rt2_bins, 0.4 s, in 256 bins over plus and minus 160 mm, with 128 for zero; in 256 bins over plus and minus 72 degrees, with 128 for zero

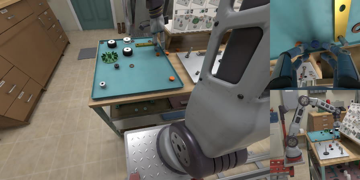R 810 -45 34, -9 -30 -95, 97 -26 -1, 35, tips 19 -25 146, 18 26 146, -18 25 146, -18 -26 146. Base. Camera 318 179 317, 57 -9 -81, -16 -99 0

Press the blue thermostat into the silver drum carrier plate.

0 128 129 128 128 128 128 218 128 133 128 128 123 128 128 122 128 128 133 128 128 128 128
